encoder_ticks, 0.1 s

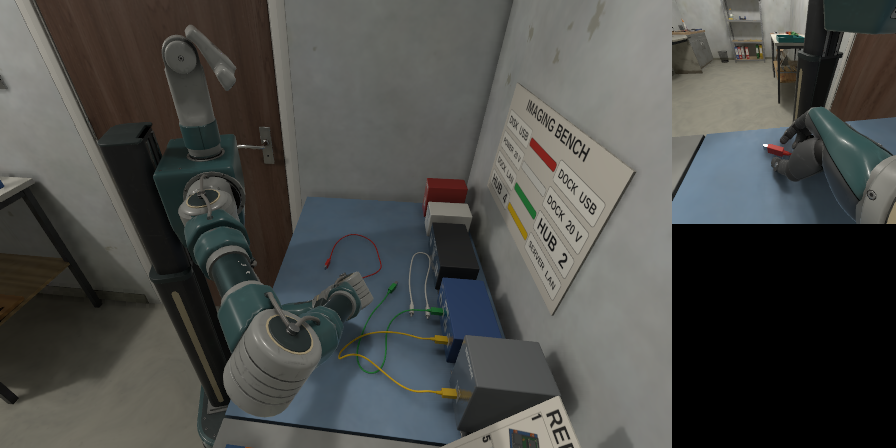R joints 95 76 -130 128 -63 91 100, 146 -275 838, -50 -35 -79, -71 70 13, 13, tips 15 27 125, 15 67 126, 7 43 74, -10 40 66, -21 39 60. Torso joints 635. Base. Camera 191 -744 1509, 17 79 -59, 98 -21 -1
3124,2911,565,3503,1330,3089,3185,13,15,27,125,15,67,126,7,43,74,-10,40,66,-21,39,60,635,0,0,2048

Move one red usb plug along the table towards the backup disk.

3121,2909,565,3503,1327,3085,3184,13,15,27,125,15,67,126,7,43,74,-10,40,66,-21,38,60,635,0,0,2048
